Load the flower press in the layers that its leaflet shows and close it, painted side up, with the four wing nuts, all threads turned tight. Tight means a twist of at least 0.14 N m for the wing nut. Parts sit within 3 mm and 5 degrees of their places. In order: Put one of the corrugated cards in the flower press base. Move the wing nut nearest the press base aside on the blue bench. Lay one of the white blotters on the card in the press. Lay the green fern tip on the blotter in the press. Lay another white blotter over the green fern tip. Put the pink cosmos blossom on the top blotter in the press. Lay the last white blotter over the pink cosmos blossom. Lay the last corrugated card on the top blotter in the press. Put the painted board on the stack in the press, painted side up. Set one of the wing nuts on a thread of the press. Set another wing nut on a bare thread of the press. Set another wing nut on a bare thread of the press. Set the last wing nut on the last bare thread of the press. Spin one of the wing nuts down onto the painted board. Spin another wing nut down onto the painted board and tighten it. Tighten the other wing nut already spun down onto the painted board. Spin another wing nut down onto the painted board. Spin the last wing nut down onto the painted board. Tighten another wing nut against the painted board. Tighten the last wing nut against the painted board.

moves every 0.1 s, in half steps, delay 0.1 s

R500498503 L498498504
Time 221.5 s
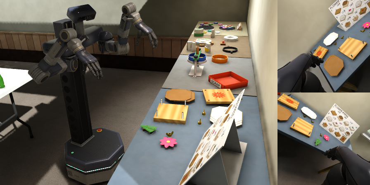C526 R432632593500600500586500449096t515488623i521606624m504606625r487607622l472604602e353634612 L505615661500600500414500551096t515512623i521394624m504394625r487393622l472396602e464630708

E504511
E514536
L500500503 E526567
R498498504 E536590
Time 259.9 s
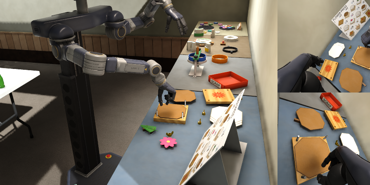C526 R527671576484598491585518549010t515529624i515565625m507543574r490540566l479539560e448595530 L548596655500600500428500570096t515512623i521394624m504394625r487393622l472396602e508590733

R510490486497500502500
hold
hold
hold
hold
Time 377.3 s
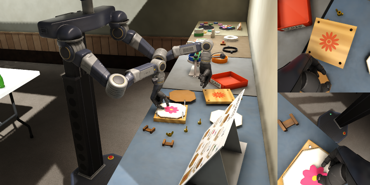C526 R528684593559579482424562520010t515529625i515565625m506543574r490540566l478539560e467630546 L589671628457574448453433443009t515471624i515435625m507457574r490460566l479461559e527637665

R478494502
R472478503499500498500 L497498499
R471462506
R473450505499500494500
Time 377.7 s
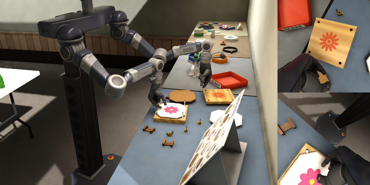C526 R524682593559578482424562520010t515529625i515565625m506543574r490540566l478539560e465630545 L589671627457574448453433443009t515471624i515435625m507457574r490460566l479461559e527637665

R474446504498500489500e498482480
R480456502499500491500
R487470501501500495500
R494484501
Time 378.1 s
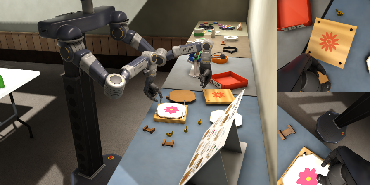C526 R519672594564575482428566519010t515529625i515565625m506543574r490540566l478539560e465627541 L589671628457574448453433443009t515471624i515435625m507457574r490460566l479461559e527637665

hold
hold
R497500499
hold
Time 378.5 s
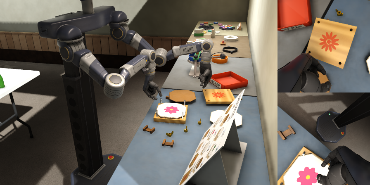C526 R519670594564574482428567520010t515529625i515565625m506543574r490540566l478539560e465627541 L589671627457574448453433443009t515471624i515435625m507457574r490460566l479461559e527637665

hold
L496490477
L495482452
L492472428
L491468415
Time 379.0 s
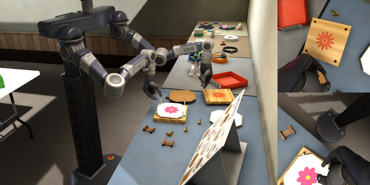C526 R519670595564574482428567520010t515529625i515565625m506543574r490540566l478539560e465627541 L588669621457574448453433443009t515471624i515435625m507457574r490460566l479461559e527635663

L492468412
L492470421
L493476441
L496484463
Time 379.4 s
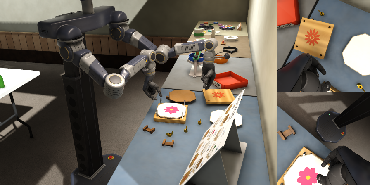C526 R519670594564574482428567520010t515529625i515565625m506543574r490540566l478539560e465627541 L587663603457574448453433443009t515471624i515435625m507457574r490460566l479461559e529627652

L497492483
hold
hold
hold
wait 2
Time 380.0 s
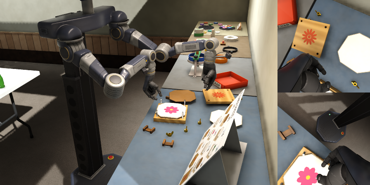C526 R519670594564574482428567520010t515529625i515565625m506543574r490540566l478539560e465627541 L587661599457574448453433443009t515471624i515435625m507457574r490460566l479461559e530624649

L497498502
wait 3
B500500504
B499499514
B498498528
B497498543
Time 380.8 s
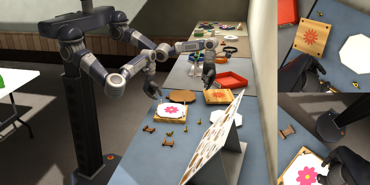C526 R520670596565574484428567519010t515529625i515565625m506543574r490540566l478539560e466627541 L588662602458574447454433442009t515471624i515435625m507457574r490460566l479461559e529624651

B496498555
B495497564
B495496569
B495496572
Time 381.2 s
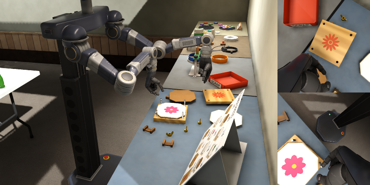C526 R523670612566574494426567507010t515529625i515565625m506543574r490540566l478539560e479627550 L590662629467574441464433435009t515471624i515435625m507457574r490460566l479461559e524624667

B495496570
B495497566
B496497558
B497498547
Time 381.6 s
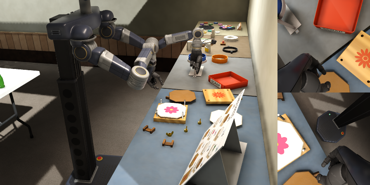C526 R524670633566574508426567491010t515529625i515565625m506543574r490540566l478539560e494627563 L585662664480574436478433429009t515471624i515435625m507457574r490460566l479461559e513624688

B498498533
B498499519
hold
hold
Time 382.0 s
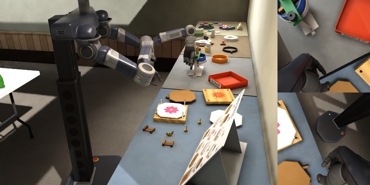C526 R522670645565574515427567483010t515529625i515565625m506543574r490540566l478539560e500627571 L580662682487574434486432428009t515471624i515435625m507457574r490460566l479461559e506624697

hold
hold
hold
R507502474500506498500t500502500i500497500
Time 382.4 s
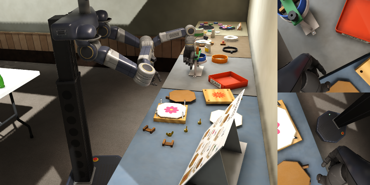C526 R522670644565574515427567483010t515529625i515565625m506543574r490540566l478539560e500627571 L580662681487574434486433427009t515471624i515435625m507457574r490460566l479461559e506624697

R518504445502512496500t500505499i501495499m500500499r500500499l501500499
R529506421502518494500t500502500i500498500m500501500r500500501l501500500
R534508407502522492500
R542510402500524490500r500500501
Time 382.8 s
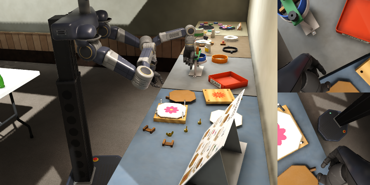C526 R526671634568573510428569490005t515532624i516561625m506543574r490540566l479539559e497629563 L580661681487574434486433427009t515471624i515435625m507457574r490460566l479461559e506624697

R548508408500522492500
R557508416500522492500
R565508421500520492500
R573508427498520492500e491488474
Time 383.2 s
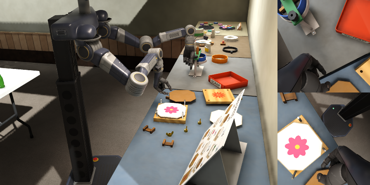C526 R538673613573568498432573502007t515531625i515563626m506544574r490540566l479539560e490630549 L580661681487574434486433427009t515471624i515435625m507457574r490460566l479461559e506624697

R579506431498518492500e501482486
R584506439500518494500
R586506443500516494500
R588506446498516494500
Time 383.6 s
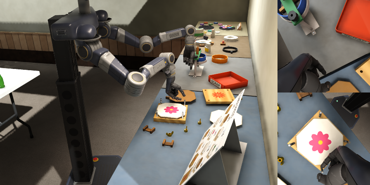C526 R555675598575564487437577511007t515531625i515563626m506544574r490540566l479539560e489627545 L580661681487574434486433427009t515471624i515435625m507457574r490460566l479461559e506624697

R588506448498516494500
R586504451498514494500
R580504453498512494500
R561502466500510494500
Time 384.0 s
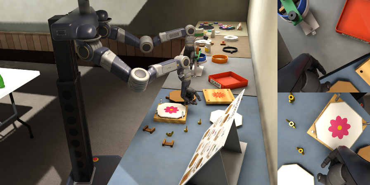C526 R575676586576561477441579517007t515531625i515563626m506544574r490540566l479539560e493624550 L580661681487574434486433427009t515471624i515435625m507457574r490460566l479461559e506624697

R537500478500508496500
R518498489
hold
hold
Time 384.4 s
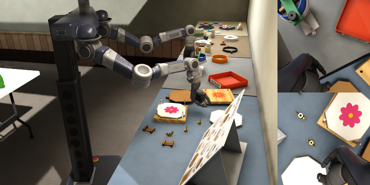C526 R585677580576560473444580520007t515531625i515563626m506544574r490540566l479539560e497622554 L580661681487574434486433427009t515471624i515435625m507457574r490460566l479461559e506624697

hold
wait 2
R496500502
hold
hold
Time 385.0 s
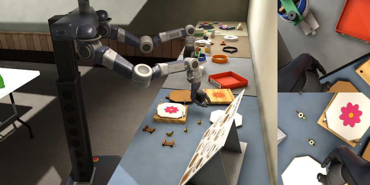C526 R585677580576559473444580520007t515531625i515563626m506544574r490540566l479539560e497622554 L580662681487574434486433427009t515471624i515435625m507457574r490460566l479461559e506624697

hold
R500520498500500496500
R504544496498498492500
R506560492496498490500e494520508
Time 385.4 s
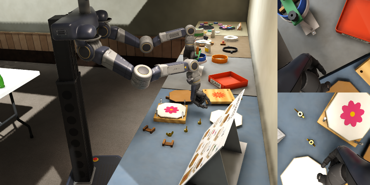C526 R585680580577558473445582519007t515531625i515563626m506544574r490540566l479539560e496623554 L580661681487574434486433427009t515471624i515435625m507457574r490460566l479461559e506624697

R506562492498498490500
R504550496500500494500
R504534498
R510516496500500498500
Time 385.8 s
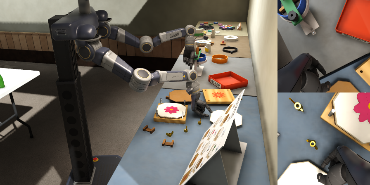C526 R587692578580553472450585518007t515531625i515563626m506544574r490540566l479539560e495628556 L580661681487574434486433427009t515471624i515435625m507457574r490460566l479461559e506624697

R514504493
R516500493
R516500493
R510500496
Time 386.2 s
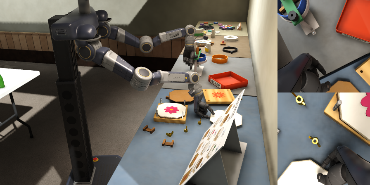C526 R591693577580553472450585518006t515531625i515561625m506544574r490540566l479539560e496628559 L580661681487574434486433427009t515471624i515435625m507457574r490460566l479461559e506624697

hold
hold
R496494498498500496500t500505500i500497501
R496492498496500492500t500506500
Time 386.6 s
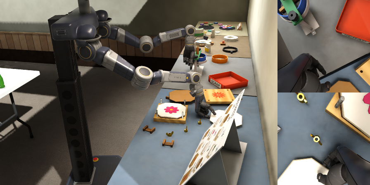C526 R592693577580553472450585518006t515532625i515561625m506544574r490540566l479539560e497627561 L580661681487574434486433427009t515471624i515435625m507457574r490460566l479461559e506624697

R494492498493500484500i501494500
R490492500491500476500t500506500i501492500
R488492500491500472500t500505500i501493499
R490494502491500472500t500505500
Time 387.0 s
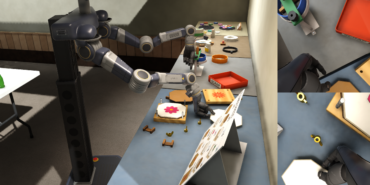C526 R591692577587540470462592513000t515538625i516555626m506544574r490540566l479539560e494629556 L580661681487574434486433427009t515471624i515435625m507457574r490460566l479461559e506624697

R492494502493500476500t500504499i501496499r500500499
R496492502495500482500t500508497i501492497m500500497r500500497l500500498
R496484500495500486500
R496474500495500486500t500508497i501491497m500500497r500500497l501500497
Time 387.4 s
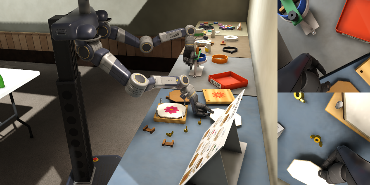C526 R590690577592524468478597508000t515540625i516553626m506544573r490540565l479539559e490632552 L580661681487574434486433427009t515471624i515435625m507457574r490460566l479461559e506624697

R496468500495500484500t501508497m500500497r500500497
R496470502495500484500m500500497r500500497l501500498
R496480500496500490500m500500497r500500497l500500498e502494496
hold
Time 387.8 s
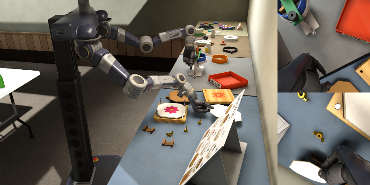C526 R590683577594513468488599505000t515540624i516552626m506544569r490540562l479539556e488633550 L580661681487574434486433427009t515471624i515435625m507457574r490460566l479461559e506624697

Rm500500497r500501497l500500498
hold
R498494500
R498470500m500500498r500501499l500501499
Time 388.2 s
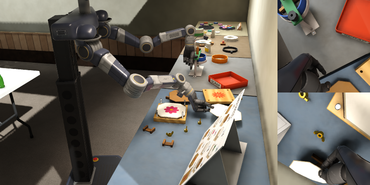C526 R590683577594512468488599504000t515540624i516552626m506544566r490540559l479539554e489632549 L580662681487574434486433427009t515471624i515435625m507457574r490460566l479461559e506624697

R494444500
R472428505
R446426512500498498500r499501499l500501499
R425438517
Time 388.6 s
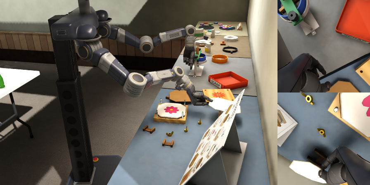C526 R586671578594512468489599504000t515540624i516552626m506544565r490541558l478540553e488629546 L580662681487574434486433427009t515471624i515435625m507457574r490460566l479461559e506624697

R409456520498496496500
R401468524
R399474524500498498500
R399480524498496496500e471510479
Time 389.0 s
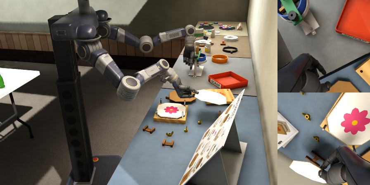C526 R567661583595510471490599503000t515540624i517552626m506544564r490542557l478541552e481630538 L580661681487574434486433427009t515471624i515435625m507457574r490460566l479461559e506624697

R397486526498496496500e473510483
R395492526
R395498524500498498500
R395504526500496496500
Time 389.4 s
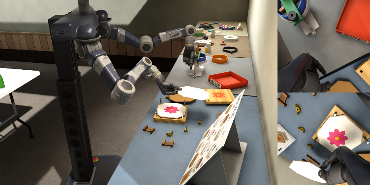C526 R545659588596508473492600502000t515540624i517552626m506544564r490542557l478541552e475632534 L580661681487574434486433427009t515471624i515435625m507457574r490460566l479461559e506624697

R395506526498496496500
R399512524
R409516522500498498500
R441522516
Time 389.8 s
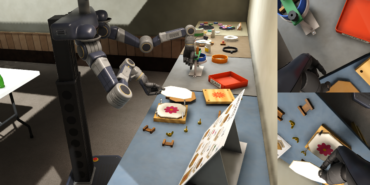C526 R523661593597506476494600501000t515540624i517552626m506544564r490542557l478541552e470637534 L580661681487574434486433427009t515471624i515435625m507457574r490460566l479461559e506624697

R470526507
R490520502
hold
hold
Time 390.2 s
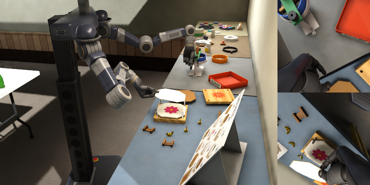C526 R517665594597505476495600502000t515540624i517552626m506544564r490542557l478541552e470639535 L580661681487574434486433427009t515471624i515435625m507457574r490460566l479461559e506624697

hold
R502498502502502508500
R510498502507504518500
R516498501511506528500
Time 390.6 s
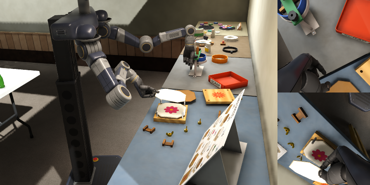C526 R518665595596510476491600503000t515540624i517552626m506544564r490542557l478541552e469639535 L580661681487574434486433427009t515471624i515435625m507457574r490460566l479461559e506624697

R520500499513506531500
R520502499513504531500
R518502501513500529500e500510508
R518504501513498527500
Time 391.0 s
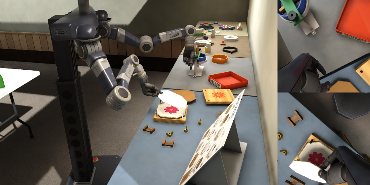C526 R523666595590534474468594513000t515540624i517552626m506544564r490542557l478541552e469641537 L580662681487574434486433427009t515471624i515435625m507457574r490460566l479461559e506624697

R516506499511498526500
R512504500509498520500
R506502500506500512500
R502500500502500506500t502508498i501493498r500501500
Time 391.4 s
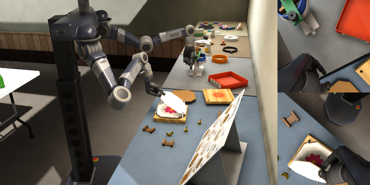C526 R526668595583551479453586520000t515540624i517552626m506544564r490542557l478541552e470642538 L580661681487574434486433427009t515471624i515435625m507457574r490460566l479461559e506624697

hold
R498500500500500500500
hold
hold
